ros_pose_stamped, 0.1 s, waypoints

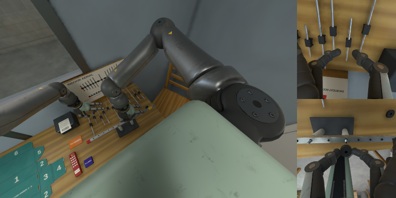R 379 -90 155, 0 -6 -100, -1 -100 6, 21, tips 0 -21 145, 23 94 135, 0 18 146, -23 94 136. L 613 125 72, 0 -6 -100, -1 100 -6, 23, tips 0 21 145, 23 -100 132, 0 -19 146, -23 -102 129. Base. Camera 113 -41 760, 43 -32 -84, -59 -81 0
right_pose: {position: {x: 0.3788, y: -0.0899, z: 0.1554}, orientation: {x: 1.000, y: -0.003, z: 0.003, w: 0.029}}
right_gripper: {position: 0.0214}
right_thumb: {thumb_x: 0.0000, thumb_y: -0.0212, thumb_z: 0.1447}
right_index: {index_x: 0.0230, index_y: 0.0945, index_z: 0.1353}
right_middle: {middle_x: 0.0000, middle_y: 0.0180, middle_z: 0.1465}
right_ring: {ring_x: -0.0230, ring_y: 0.0937, ring_z: 0.1358}
left_pose: {position: {x: 0.6133, y: 0.1253, z: 0.0718}, orientation: {x: 0.007, y: -1.000, z: 0.028, w: 0.001}}
left_gripper: {position: 0.0227}
left_thumb: {thumb_x: 0.0000, thumb_y: 0.0209, thumb_z: 0.1448}
left_index: {index_x: 0.0230, index_y: -0.0997, index_z: 0.1317}
left_middle: {middle_x: 0.0000, middle_y: -0.0194, middle_z: 0.1463}
left_ring: {ring_x: -0.0230, ring_y: -0.1022, ring_z: 0.1292}
base: {forward: 0.0000, left: 0.0000, turn_left: 0.000}

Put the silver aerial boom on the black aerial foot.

right_pose: {position: {x: 0.3893, y: -0.0926, z: 0.1494}, orientation: {x: 1.000, y: -0.003, z: -0.001, w: 0.026}}
right_gripper: {position: 0.0060}
right_thumb: {thumb_x: 0.0000, thumb_y: -0.0151, thumb_z: 0.1427}
right_index: {index_x: 0.0230, index_y: 0.0876, index_z: 0.1400}
right_middle: {middle_x: 0.0000, middle_y: 0.0100, middle_z: 0.1445}
right_ring: {ring_x: -0.0230, ring_y: 0.0879, ring_z: 0.1400}
left_pose: {position: {x: 0.6129, y: 0.1249, z: 0.0718}, orientation: {x: 0.004, y: -1.000, z: 0.029, w: 0.004}}
left_gripper: {position: 0.0221}
left_thumb: {thumb_x: 0.0000, thumb_y: 0.0205, thumb_z: 0.1450}
left_index: {index_x: 0.0230, index_y: -0.1036, index_z: 0.1278}
left_middle: {middle_x: 0.0000, middle_y: -0.0186, middle_z: 0.1466}
left_ring: {ring_x: -0.0230, ring_y: -0.1023, ring_z: 0.1292}
base: {forward: -0.0001, left: 0.0000, turn_left: -0.001}
